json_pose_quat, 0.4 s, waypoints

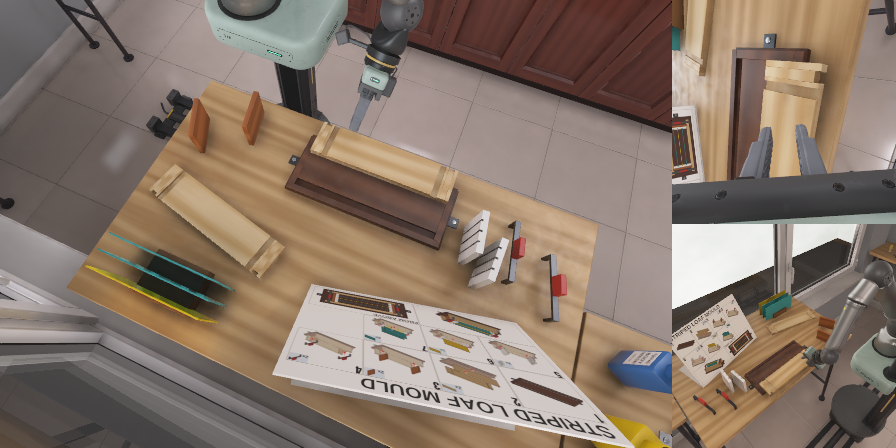R 281 395 80, 60 -10 -79, -79 -21 -57, 24. Base. Camera 720 532 701, -31 -12 -94, -40 92 1
{"arm": {"position": [0.281, 0.395, 0.080], "rotation": [0.162, -0.727, 0.606, -0.279], "gripper": 0.024}, "base": [0.000, 0.000, 0.000]}

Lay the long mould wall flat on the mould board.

{"arm": {"position": [0.255, 0.427, 0.076], "rotation": [0.374, -0.695, 0.518, -0.330]}, "base": [0.000, 0.001, 0.000]}
